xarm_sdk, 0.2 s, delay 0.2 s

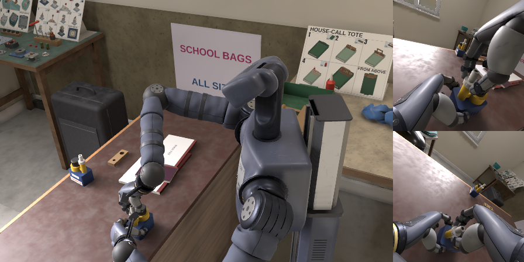R 472 -27 110, 0 0 -100, 81 -58 0, 20, tips 15 29 124, 24 64 125, 6 64 125, -10 43 56, -22 41 51. L 473 -30 34, -38 -73 -57, -89 46 0, 51, tips 16 -12 124, 24 -78 125, 6 -78 125, -10 -43 56, -22 -42 51. Base. Camera 168 968 1078, 6 -83 -55, -100 -4 -5
right.set_servo_cartesian([471.6, -27.3, 109.8, 179.9, 0.0, 54.3])
right.set_gripper_position(178)
right.move_thumb(14.9, 28.8, 123.9)
right.move_index(23.7, 64.0, 124.6)
right.move_middle(5.7, 63.8, 124.7)
right.move_ring(-10.1, 42.6, 56.0)
right.move_little(-21.7, 41.5, 51.0)
left.set_servo_cartesian([472.9, -30.3, 33.8, 179.9, -55.1, -117.5])
left.set_gripper_position(452)
left.move_thumb(15.9, -12.3, 124.4)
left.move_index(23.7, -78.3, 125.1)
left.move_middle(6.4, -78.3, 125.0)
left.move_ring(-10.0, -43.0, 55.8)
left.move_little(-21.9, -41.8, 51.0)
base.move(0.0, 0.0, 0.0)

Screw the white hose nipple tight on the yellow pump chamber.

right.set_servo_cartesian([471.5, -27.8, 109.6, 179.9, 0.2, 88.5])
right.set_gripper_position(283)
right.move_thumb(15.0, 22.0, 124.0)
right.move_index(23.6, 70.5, 124.6)
right.move_middle(5.7, 70.5, 124.7)
right.move_ring(-10.1, 40.6, 59.0)
right.move_little(-20.7, 39.5, 53.0)
left.set_servo_cartesian([472.9, -30.3, 33.9, 179.8, -55.1, -117.3])
left.set_gripper_position(320)
left.move_thumb(17.2, -29.4, 122.3)
left.move_index(23.0, -70.4, 124.1)
left.move_middle(6.1, -69.4, 123.0)
left.move_ring(-10.1, -43.2, 55.6)
left.move_little(-21.4, -41.4, 51.0)
